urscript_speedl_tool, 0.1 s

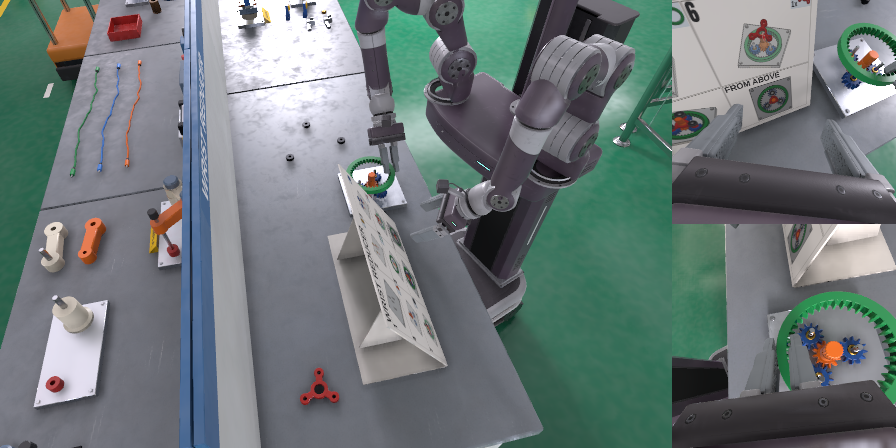R 119 889 923, 14 76 -64, -98 0 -21, 17. L 178 862 704, -66 71 25, 35 -1 94, 94. Base. Camera 974, -3 77 63, 100 4 0

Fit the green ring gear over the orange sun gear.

speedl(in_tool([-0.058, -0.001, 0.066, 0.00, 0.00, 0.00]), a=5) # right
rq_move(255) # right
speedl(in_tool([0.000, 0.000, 0.000, 0.00, 0.00, 0.00]), a=5) # left
rq_move(0) # left
set_base([0.000, 0.000, 0.00])
